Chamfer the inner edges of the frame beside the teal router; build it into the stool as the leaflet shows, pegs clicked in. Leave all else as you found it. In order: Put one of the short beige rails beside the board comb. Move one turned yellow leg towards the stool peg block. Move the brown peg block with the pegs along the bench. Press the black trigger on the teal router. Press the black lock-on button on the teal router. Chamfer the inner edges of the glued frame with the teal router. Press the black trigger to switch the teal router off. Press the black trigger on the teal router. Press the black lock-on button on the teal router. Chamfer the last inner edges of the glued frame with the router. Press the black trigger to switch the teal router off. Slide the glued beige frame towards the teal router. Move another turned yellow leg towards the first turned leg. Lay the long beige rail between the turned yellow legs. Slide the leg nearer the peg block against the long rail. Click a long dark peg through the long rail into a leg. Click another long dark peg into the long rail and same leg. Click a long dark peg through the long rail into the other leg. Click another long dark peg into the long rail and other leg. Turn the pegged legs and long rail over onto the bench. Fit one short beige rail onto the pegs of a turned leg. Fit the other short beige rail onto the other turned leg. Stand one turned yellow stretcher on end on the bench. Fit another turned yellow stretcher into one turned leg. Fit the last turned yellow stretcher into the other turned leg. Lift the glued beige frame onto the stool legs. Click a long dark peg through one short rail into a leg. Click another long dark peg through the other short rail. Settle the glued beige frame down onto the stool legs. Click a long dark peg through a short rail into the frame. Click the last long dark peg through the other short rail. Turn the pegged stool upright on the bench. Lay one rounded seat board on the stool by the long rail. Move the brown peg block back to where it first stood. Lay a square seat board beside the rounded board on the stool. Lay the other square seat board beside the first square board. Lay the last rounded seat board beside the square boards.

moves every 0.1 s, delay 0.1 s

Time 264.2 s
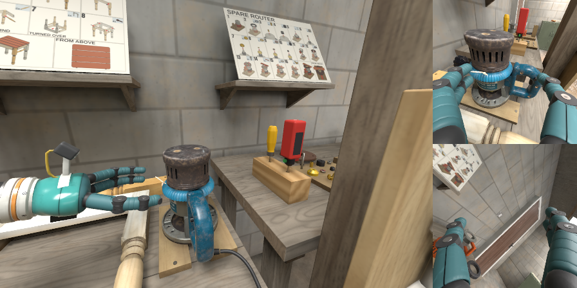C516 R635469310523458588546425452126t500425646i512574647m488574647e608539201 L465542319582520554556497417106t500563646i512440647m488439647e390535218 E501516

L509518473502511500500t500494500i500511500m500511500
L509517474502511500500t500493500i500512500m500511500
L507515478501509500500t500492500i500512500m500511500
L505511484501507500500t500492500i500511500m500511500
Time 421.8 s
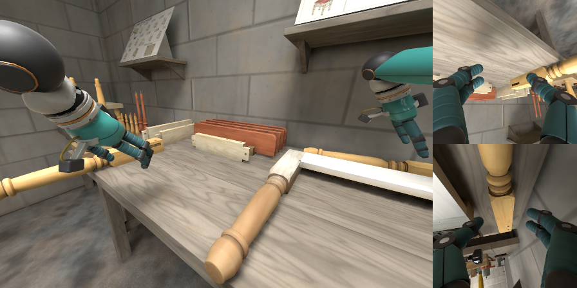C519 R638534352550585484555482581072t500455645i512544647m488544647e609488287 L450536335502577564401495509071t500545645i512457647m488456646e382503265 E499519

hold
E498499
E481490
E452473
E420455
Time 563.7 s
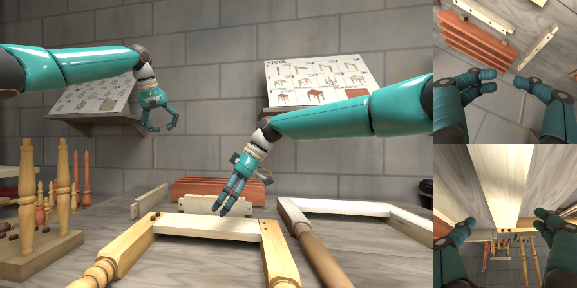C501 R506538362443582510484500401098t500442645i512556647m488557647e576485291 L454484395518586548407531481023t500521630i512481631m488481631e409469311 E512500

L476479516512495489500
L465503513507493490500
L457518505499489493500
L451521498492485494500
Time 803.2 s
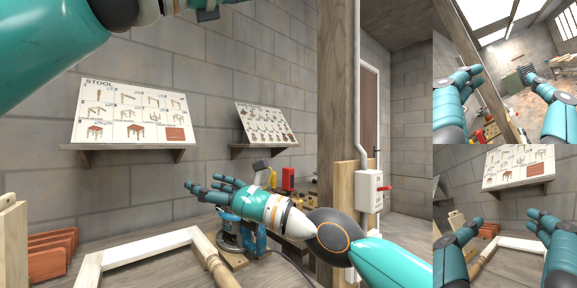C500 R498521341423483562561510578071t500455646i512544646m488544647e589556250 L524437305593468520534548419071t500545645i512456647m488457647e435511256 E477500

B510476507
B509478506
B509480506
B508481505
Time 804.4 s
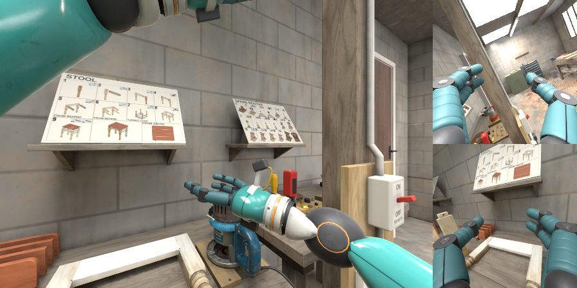C500 R498521341423483562561510579071t500455646i512544646m488544647e589556252 L524437305593468520534548419071t500545645i512456647m488457647e436511257 E477500

hold
hold
hold
hold
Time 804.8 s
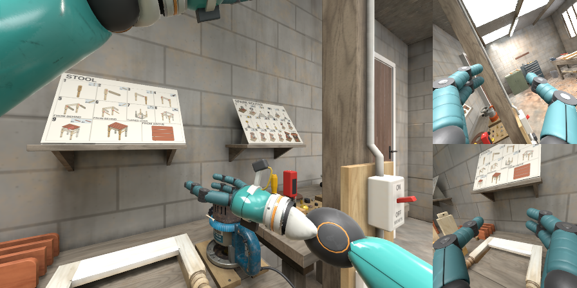C500 R498521341423483562561510579071t500455646i512544646m488544647e590556252 L524437305593468520534548419071t500545645i512456647m488457647e436511257 E477500

R492509507502499496500 L495507507503496503500
R482520514503498492500 L488514513506491506500
R473528520505498488500 L482520519509487509500
R468533522507497485500 L479523523511485512500
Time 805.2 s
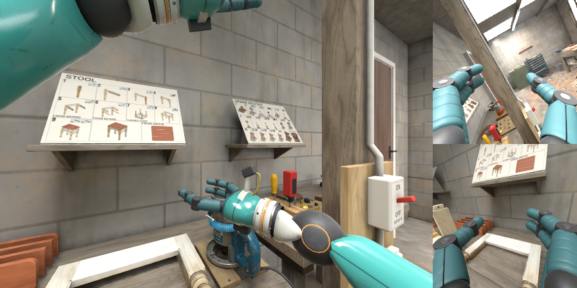C500 R493527345421488560560503580071t500455646i512544646m488544647e590554257 L521441309592472526538555426071t500545645i512456647m488457647e433512256 E477500

R466535522509496482500 L476526524512484513500
R465536521510495480500 L475528523512484514500
R465536519511493479500 L474528522512485515500
R466534516513492478500 L472528521512486516500
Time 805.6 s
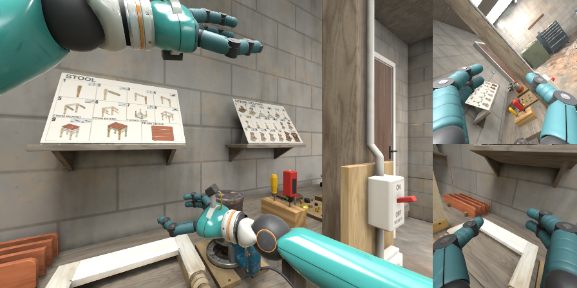C500 R477543354416502554552476582071t500455646i512544646m488544647e585546274 L510453320588484544540575448071t500545645i512456647m488457647e424513252 E477500

R471531514514492477500 L471530520511488516500
R474527511514491477500 L470530518510489517500
R478522509515490478500 L470529517509489517500
R481519507515489479500 L470530516508490517500
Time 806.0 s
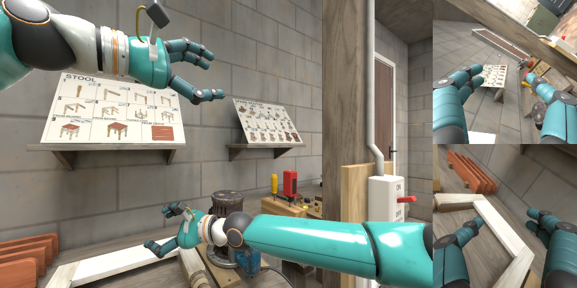C500 R463556360413521545527444578071t500455646i512544646m488544647e577532292 L497467329581497558526591468071t500545645i512456647m488457647e415514247 E477500

R484517506515489479500 L469531515508491517500
R487514506515488479500 L469530514507492516500
R490512505515487479500 L468531513505493516500
R494509505515487480500 L468531512505493517500
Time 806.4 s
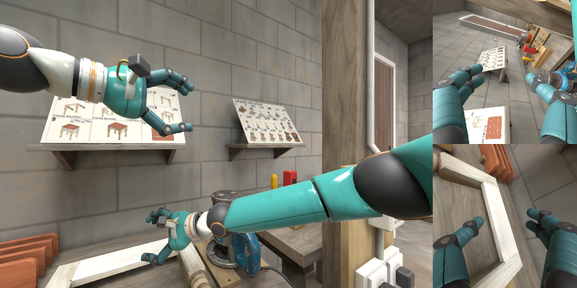C500 R455563362415538537493423564071t500455646i512544646m488544647e566513306 L483481336572509569506598481071t500545645i512456647m488457647e408514242 E477500

R496509503515487480500 L469532511504494517500
R498507503515486480500 L469532510502495516500
R500505502514485480500e460459500 L469533509501496516500
R502504502514485480500e462464496 L469533508500496516500
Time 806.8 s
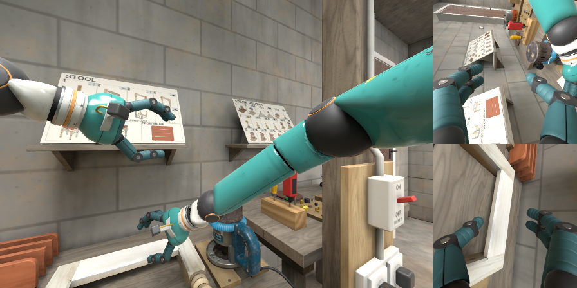C500 R453566363422554530458418539072t500455646i512544646m488544647e550492311 L469495341562522575482597486071t500545645i512456647m488457647e402513237 E477500

R505504501513485480500e463469492 L470533508499496515500
R507502502513485480500e466474490 L471534508498497514500
R509499502512484480500e471477489 L471534507497497515500
R512502500510484479500e477483490 L472536506496498514500
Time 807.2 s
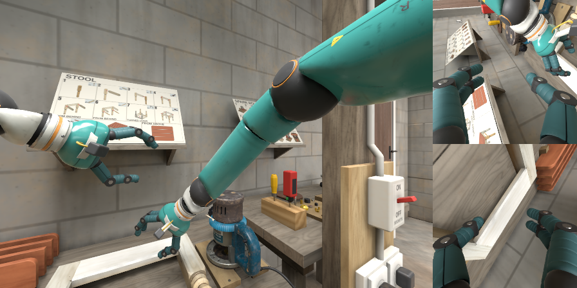C500 R455568363434570525429430510072t500455646i512544646m488544647e535479308 L455510344551536578461590483071t500545645i512456647m488457647e398512233 E477500

R514500500510485480500e484485493 L474535506495498514500
R515499500509485481500e491488495 L476534506494498513500
R517501499507486482500e495492497 L478537504491498512500
R518504499505488484500e497495498 L480541501489498512500
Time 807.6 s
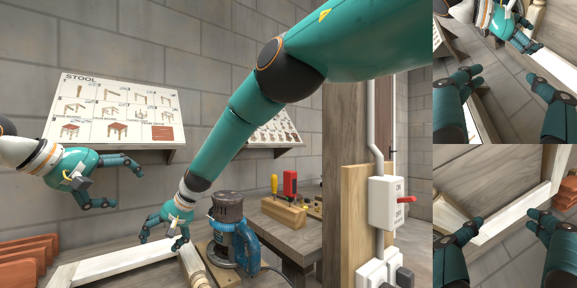C500 R462569362452585523413455482072t500455646i512544646m488544647e528472305 L443527347540553575444579475071t500545645i512456647m488457647e397510233 E477500

R517505501504491486500 L481545496487499512500
R517507502503494489500 L482549491486499511500
R517508502503495491500 L481548487485500512500
R517508502503495491500 L480547485485500513500
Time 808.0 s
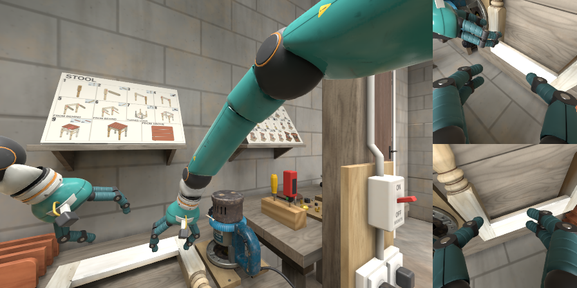C500 R470572363466591523409474469072t500455646i512544646m488544647e527471305 L435548344528572563432561460071t500545645i512456647m488457647e398510235 E477500

R517507502502495490500 L477544483485502516500
R517506502502495490500 L474542481484503518500
R517506503502495491500 L471536480483505519500
R517505503502496491500 L469530480484506520500
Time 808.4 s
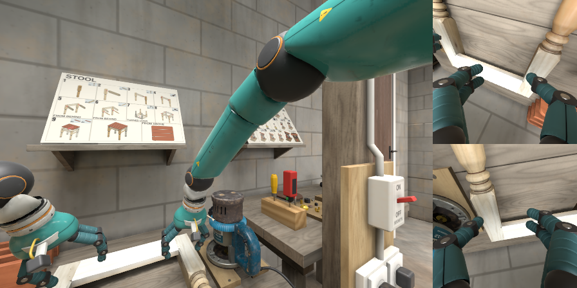C500 R478575364477594524409488461072t500455646i512544646m488544647e528472305 L423568335509590543418531451071t500545645i512456647m488457647e400509238 E477500

R515504503502497492500 L472521484487506519500
R511502502501497494500 L478512489490505515500
R507501501501498496500 L487505494494503509500
L496502498
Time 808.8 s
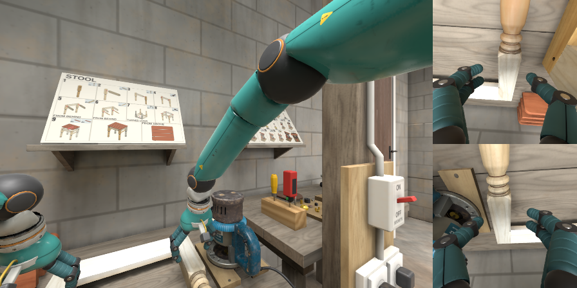C500 R484577365486596525410499456072t500455646i512544646m488544647e529473306 L411576329488596526410501456071t500545645i512456647m488457647e403507241 E477500

hold
L500500500
Le499496502
L501500500
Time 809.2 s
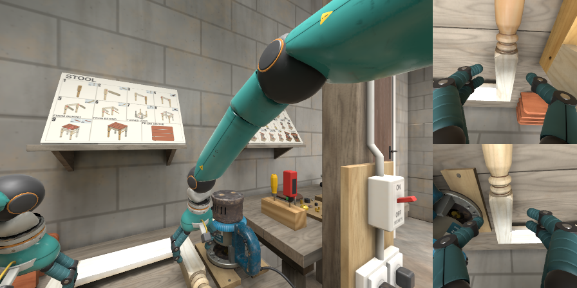C500 R484577365487596526410500456072t500455646i512544646m488544647e529472306 L411577329487596526410500456071t500545645i512456647m488457647e403507242 E477500

L504500501500501500500
L508501502499502499500e502494505
L512502503499503499500e502489507
R500500501 L514502503500504499500e503487507
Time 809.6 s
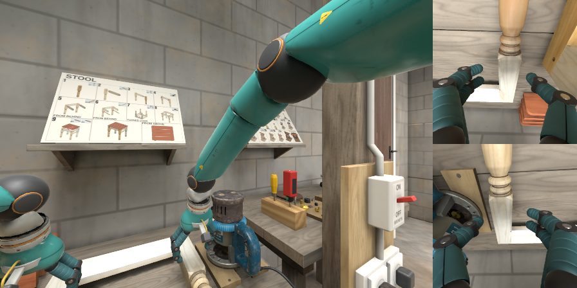C500 R484577365487596526410500456072t500455646i512544646m488544647e529472306 L413577329488596525409500458071t500545645i512456647m488457647e404505243 E477500

L515503502500504499500e503485508
L514502501500503499500e504481509
L512504499499503498500e504480510
L506502499499502499500e504478509
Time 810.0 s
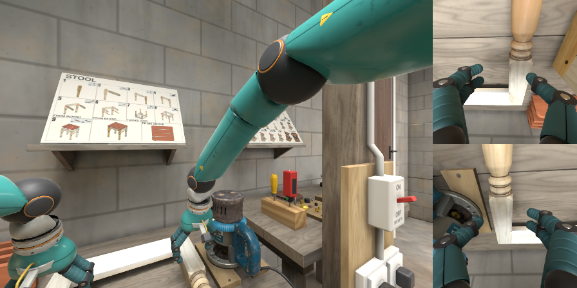C500 R484577365487596526410500456072t500455646i512544646m488544647e529473306 L420578330491596526407501463071t500545645i512456647m488457647e405498247 E477500

L500503498e505479509
L496501498499499500500e505478508
L491499498500498500500e504478507
L488498498500497501500e504479505
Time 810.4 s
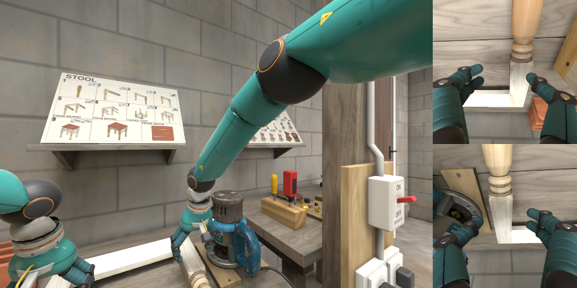C500 R484577365487596526410500456072t500455646i512544646m488544647e529473306 L419579329491597525407501463071t500545645i512456647m488457647e407488251 E477500

L485495499500496501500e504481504
L485495499501496501500e503484503
L486496499501497501500e502487502
L489496500501497501500e502490502
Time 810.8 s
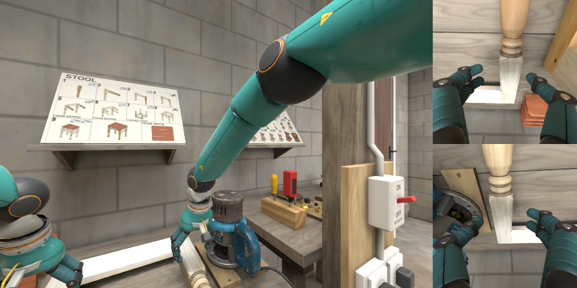C500 R484577365487596526410500456072t500455646i512544646m488544647e529473306 L413577328489596525409500458071t500545645i512456647m488457647e409480253 E477500

L494497501e502494501
L498499500
hold
hold
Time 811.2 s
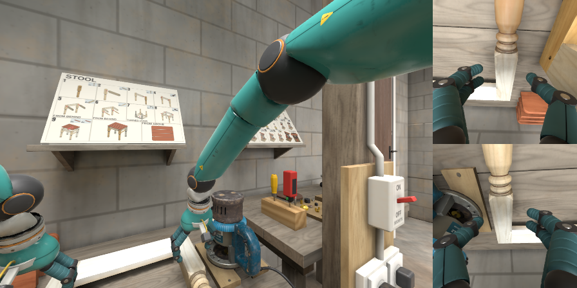C500 R484577365487596526410500456072t500455646i512544646m488544647e529473306 L411577329487596526410500456071t500545645i512456647m488457647e409477253 E477500

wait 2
R499500499
R497500498499500501500
R493501497499499503500
R490501497499498505500e500501500
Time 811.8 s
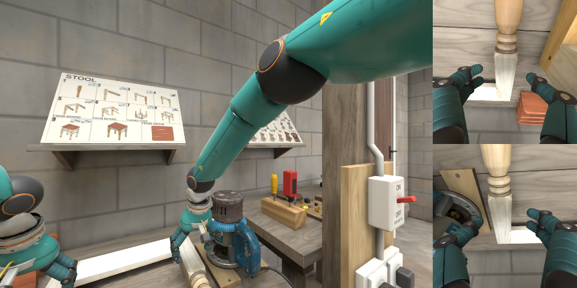C500 R484577365486596525410499456072t500455646i512544646m488544647e529473306 L411577328487596526410500456071t500545645i512456647m488457647e409477253 E477500

R486501495499498506500e499501500
R482500494499498508500e499502500
R480500494498498509500e500502500
R478498495499498510500e500502500
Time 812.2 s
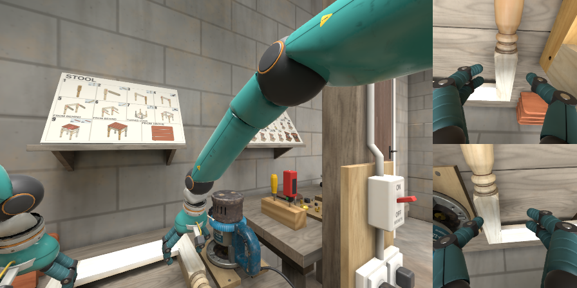C500 R477577362476594523412490453072t500455646i512544646m488544647e529474306 L411577328487596526410500456071t500545645i512456647m488457647e409477253 E477500

R475498495500498512500e501503500
R474494496501499513500e501502500
R474494498502500513500e501504500
R475493500503501512500e501504500
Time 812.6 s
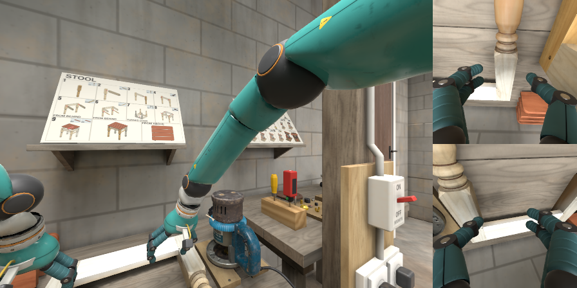C500 R466575360460589522416474451072t500455646i512544646m488544647e528475306 L411576329487596526410500456071t500545645i512456647m488457647e409477253 E477500

R477492503504502512500e501504501
R480491505505504512500e501504501
R484492507505506510500e501505500
R488492509505507508500e501505500
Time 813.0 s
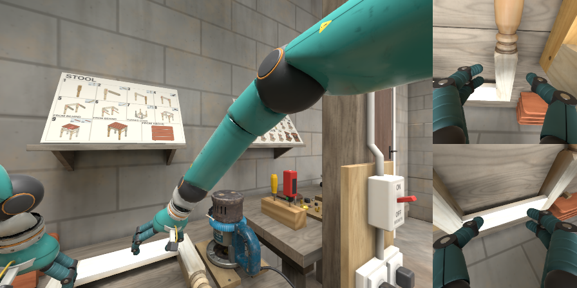C500 R455571362445578529421462453072t500455646i512544646m488544647e528476306 L411577328487596526410500456071t500545645i512456647m488457647e409477253 E477500

R492496510505508506500
R497498511505509503500
R503499511505510501500e503505502
R510501512505510498500e507506504
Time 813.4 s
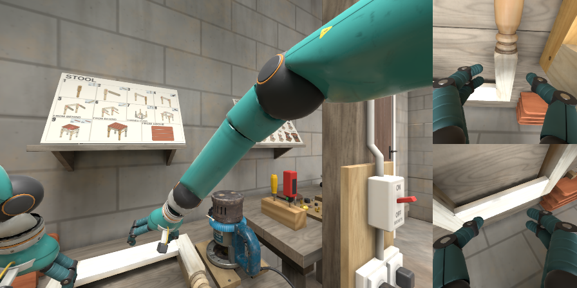C500 R452569367443571542419458460072t500455646i512544646m488544647e528479305 L411577328487596526410500456071t500545645i512456647m488457647e409478253 E477500

R518505513504510493500e508507504
R520503512504507491500e508505504
R523504510503505489500e510504504
R524505508501503487500e510505504
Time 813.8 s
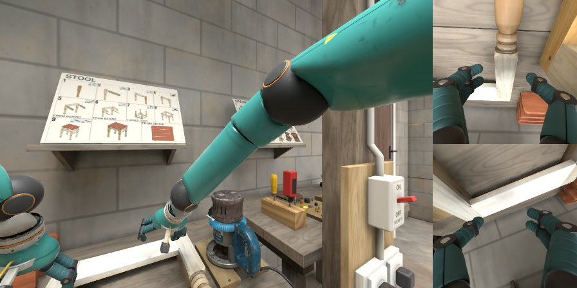C500 R458570372455571554411467469072t500455646i512544646m488544647e531481307 L411576328487596526410500456071t500545645i512456647m488457647e409477253 E477500

R525506505498501486500e510505504
R525506502496500487500e511503504
R523506498495499488500e511503504
R521507494494497488500e510504503
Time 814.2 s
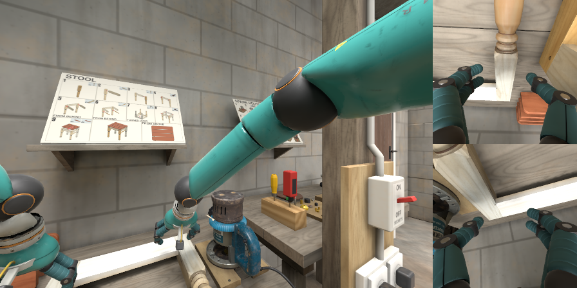C500 R469572375471579553405485471072t500455646i512544646m488544647e536482309 L411577328487596526410500456071t500545645i512456647m488457647e409477253 E477500

R519506492493496489500e509503503
R517505491492496491500
R514505490491495492500
R512503490491495493500
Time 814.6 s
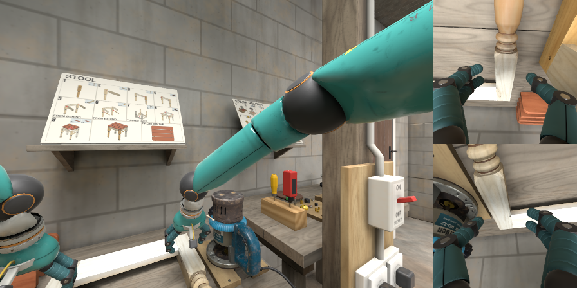C500 R478575372482588544406497467072t500455646i512544646m488544647e540484310 L411577328487596526410500456071t500545645i512456647m488457647e409477253 E477500

R510502490492495495500
R508502490493495496500
R506501492494496497500
R504501493495497498500
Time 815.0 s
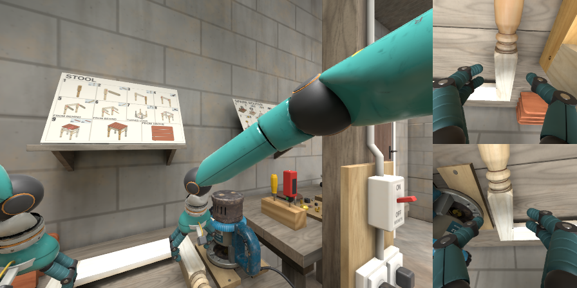C500 R483576367486594532408500460072t500455646i512544646m488544647e543484311 L411576328487596526410500456071t500545645i512456647m488457647e409477253 E477500

R503500495496497499500
R502500497498498499500
hold
hold
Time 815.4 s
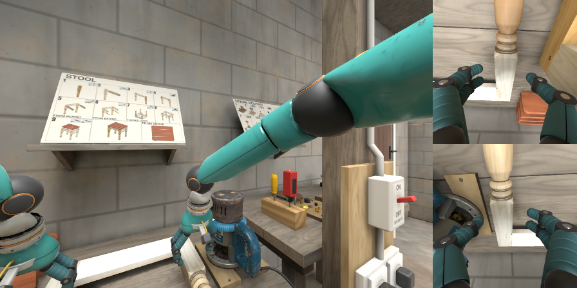C500 R484577365487596526410500456072t500455646i512544646m488544647e545484311 L411576328487596526410500456071t500545645i512456647m488457647e409477253 E477500

hold
E512503
E536508
E568516
E600523
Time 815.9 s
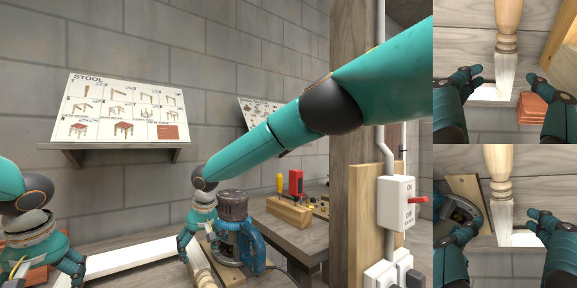C501 R492576365489596526408500461072t500455646i512544646m488544647e549484309 L416576333489596526408500461071t500545645i512456647m488457647e411477258 E480501

E626529
E642533
E647535
E639533
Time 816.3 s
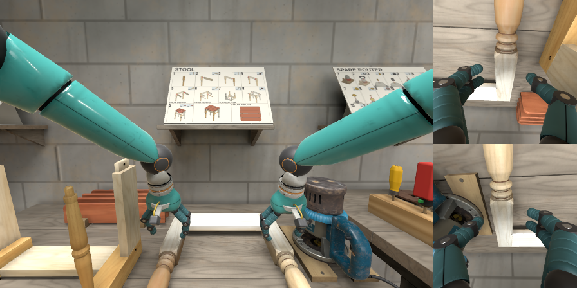C507 R559574353503596529400500509072t500455646i512544646m488544647e582481276 L478573360503596528400500509071t500545645i512456647m488457647e437474297 E508507

E621528
E593521
E558513
hold
